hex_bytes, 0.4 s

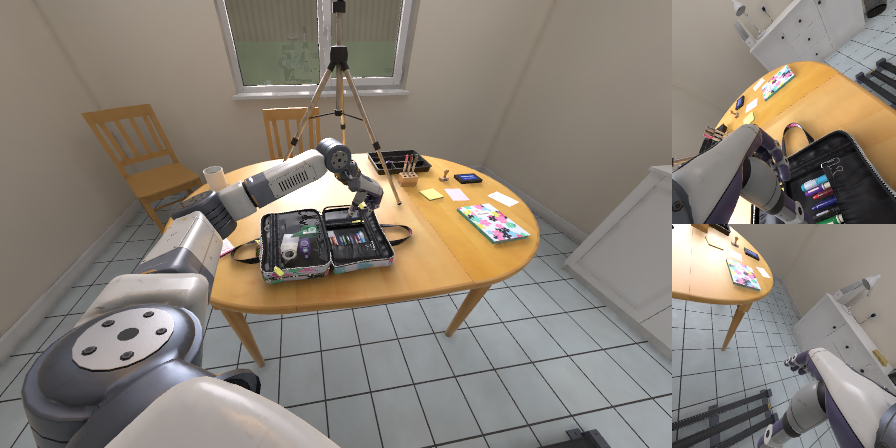R 580 354 24, 0 100 0, 58 0 81, 96, tips 15 -12 123, 21 106 124, 4 106 125, -13 107 122, -28 104 102. L 96 412 556, -1 100 5, -95 1 -30, 36, tips 15 12 123, 20 -33 103, 6 -43 74, -10 -39 67, -21 -39 59. Base. Head 36 39. Camera 1300, 0 63 77, 100 0 0

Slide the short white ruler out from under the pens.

8008008008008008000008008008008008008008008008008008008008008008005E39D3A3181B7D699AA388008008007FA8117BC800800800800800800800800800800800800800800
